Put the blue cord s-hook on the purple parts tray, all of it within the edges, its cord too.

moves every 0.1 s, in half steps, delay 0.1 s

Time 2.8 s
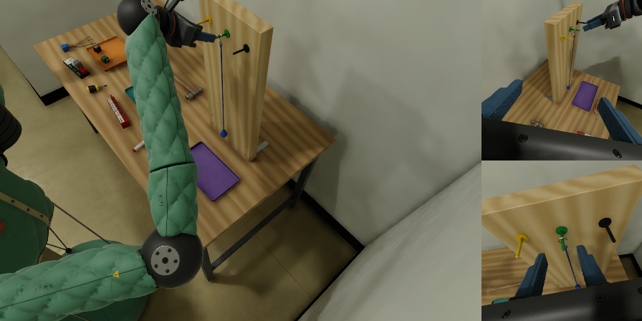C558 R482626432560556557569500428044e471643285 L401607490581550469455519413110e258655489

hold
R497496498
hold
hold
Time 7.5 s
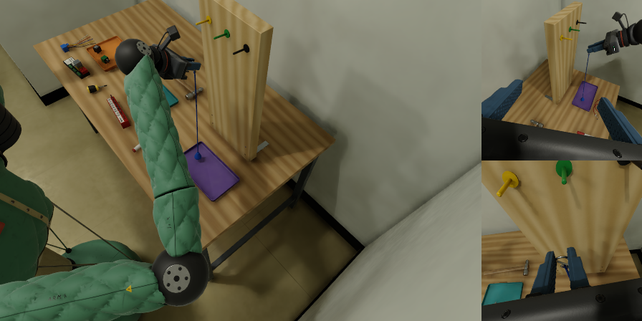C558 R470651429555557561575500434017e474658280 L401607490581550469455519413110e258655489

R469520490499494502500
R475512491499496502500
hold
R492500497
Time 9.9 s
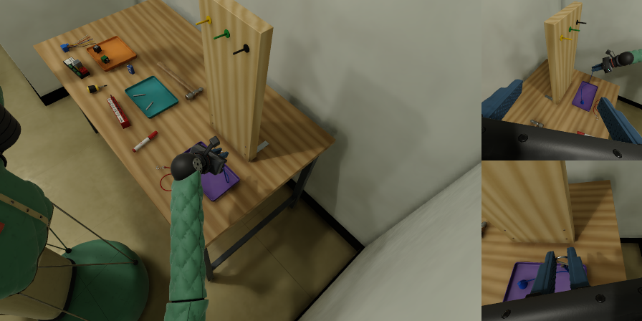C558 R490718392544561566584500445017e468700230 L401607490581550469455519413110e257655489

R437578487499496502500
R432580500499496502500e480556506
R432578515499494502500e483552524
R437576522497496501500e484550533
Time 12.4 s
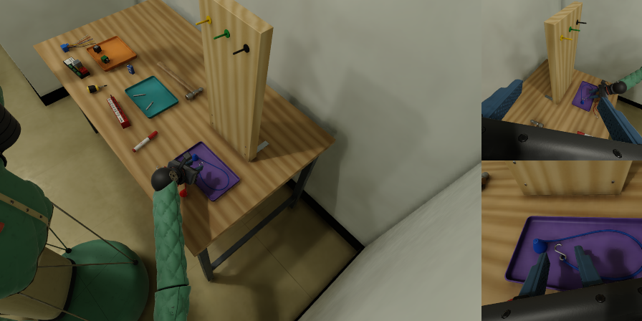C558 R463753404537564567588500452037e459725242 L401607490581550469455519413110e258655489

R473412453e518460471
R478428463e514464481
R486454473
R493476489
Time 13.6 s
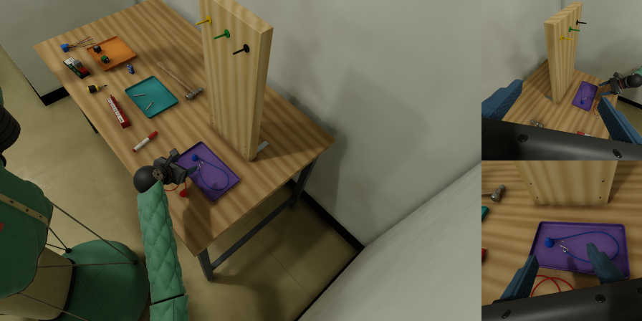C558 R458734394537564567588500452070e463715235 L401607490581550469455519413110e257655489

R499496497
hold
hold
hold
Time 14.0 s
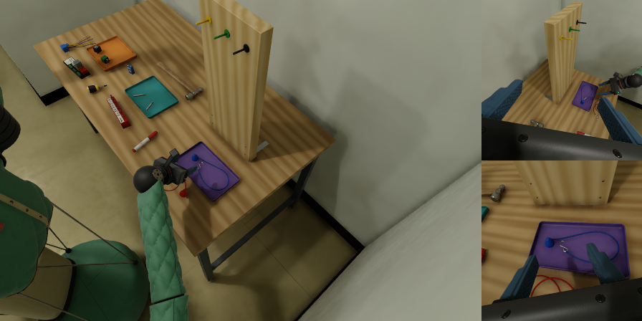C558 R458734394537564567588500452070e463715235 L401607490581550469455519413110e257655489

done
